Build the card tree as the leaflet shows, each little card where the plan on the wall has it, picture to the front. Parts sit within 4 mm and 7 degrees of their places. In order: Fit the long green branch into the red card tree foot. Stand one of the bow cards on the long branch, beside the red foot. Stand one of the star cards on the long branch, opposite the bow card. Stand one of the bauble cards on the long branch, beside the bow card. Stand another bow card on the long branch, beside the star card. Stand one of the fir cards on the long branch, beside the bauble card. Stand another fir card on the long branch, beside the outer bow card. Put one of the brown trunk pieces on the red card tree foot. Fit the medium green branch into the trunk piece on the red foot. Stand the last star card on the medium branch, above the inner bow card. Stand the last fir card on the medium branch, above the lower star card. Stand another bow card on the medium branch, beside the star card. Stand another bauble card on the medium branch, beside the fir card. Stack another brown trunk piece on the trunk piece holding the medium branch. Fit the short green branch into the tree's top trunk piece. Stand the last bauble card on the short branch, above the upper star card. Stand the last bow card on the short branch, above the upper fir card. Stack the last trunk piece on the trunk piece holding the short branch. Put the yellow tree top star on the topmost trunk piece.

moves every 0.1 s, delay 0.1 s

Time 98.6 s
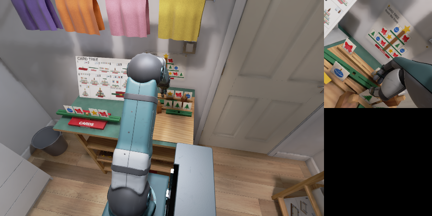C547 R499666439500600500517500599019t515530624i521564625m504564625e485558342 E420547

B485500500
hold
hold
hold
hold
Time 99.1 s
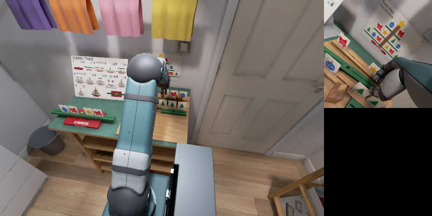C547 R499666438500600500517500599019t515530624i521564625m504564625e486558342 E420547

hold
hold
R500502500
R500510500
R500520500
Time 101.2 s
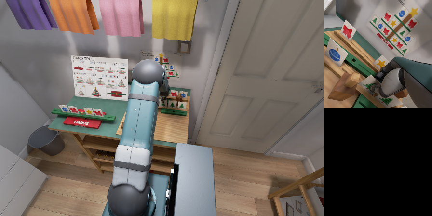C547 R499681439500600500517500599003t515536625i521553626m504554626e487566348 E420547

R499494500t500506499
R498482500i500496498m500499499
R494469501502499500500t501510497i499492497m501497498
R489459501504498499500t501515494i499489495m501495496
R487460501504498499500t502516494i499489496m501494497
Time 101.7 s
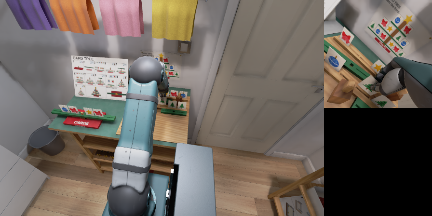C547 R498674439500600501517499599000t515539625i521551625m504552625e486562345 E420547

R489467501503498500500
R492479501502499500500
R496490501
hold
hold
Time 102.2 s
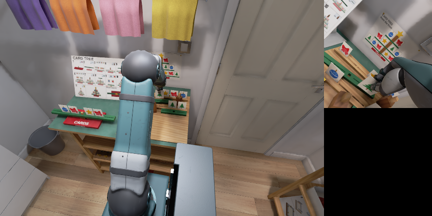C547 R493660439501600507514493599000t515539624i523550625m505551625e483555339 E420547

hold
B501500500
B506500500
B512500500
B520500500
B526500500
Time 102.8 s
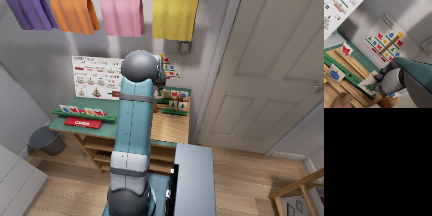C547 R493660440501600507514493599000t515539624i523550625m505551625e481555339 E420547

B533500500
R499500500 B538500500
B544500499
B550500499
B555500499
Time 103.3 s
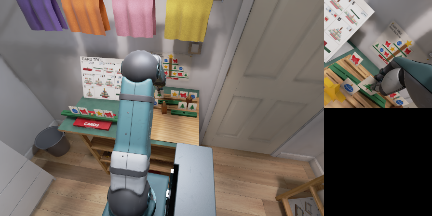C547 R493660440501600507514493599000t515539624i523550625m505551625e480555339 E420547

B560500500
B564500500
Rt503516494i497489495 B567500500
B570500499
B572500499
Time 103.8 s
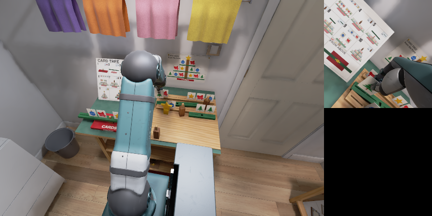C547 R493660440501600507514493599000t515539624i522550625m505551625e479555339 E420547

B574500499
B575500500
B576500500
B576500499
B575500499
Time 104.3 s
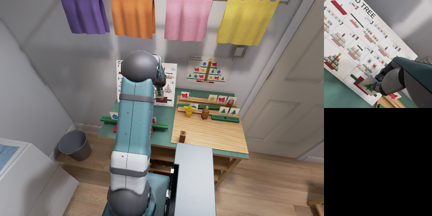C547 R493660440501600507514493599000t515539624i520550625m505551625e483555339 E420547

B574500499
B572500500
B569500500
B566500500
B563500499
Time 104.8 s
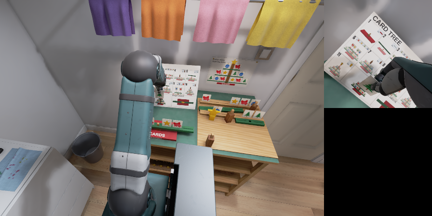C547 R493660439501600507514493599000t515539624i520550625m505551625e483555339 E420547

B559500499
B554500499
B549500500
B543500500
B538500500
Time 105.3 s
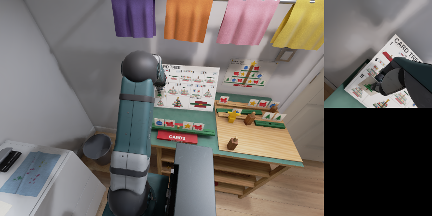C547 R493660439501600507514493599000t515539624i520550625m505551625e483555339 E420547

B531500500
B525500500
B518500500
B511500500
B505500500
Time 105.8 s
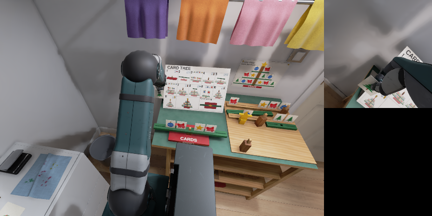C547 R493660439501600507514493599000t515539624i520550625m505551625e483555339 E420547

hold
hold
hold
R500501485
R500502469499500500500
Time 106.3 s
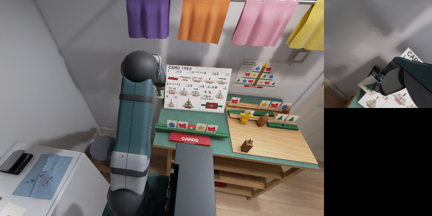C547 R493660440501600507514493599000t515539624i520550625m505551625e483555339 E420547

R501503454
R501504447498501499500
R501505444
R500505444498501499500t502516494i500490496
R501505445498501499500
